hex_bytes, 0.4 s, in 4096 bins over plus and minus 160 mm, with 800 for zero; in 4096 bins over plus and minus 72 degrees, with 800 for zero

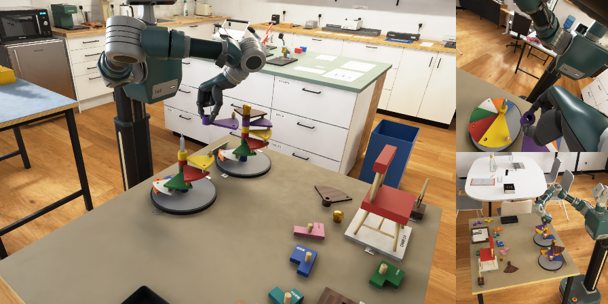R -50 361 890, -14 97 -18, -79 0 61, 11, tips 15 27 124, 15 62 125, 7 45 63, -10 42 56, -22 42 51. Base. Camera 623, 2 48 88, 100 -4 0

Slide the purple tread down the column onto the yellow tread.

AA79AF909875806640FFF800800800800800800800800800800800800800800800800800800
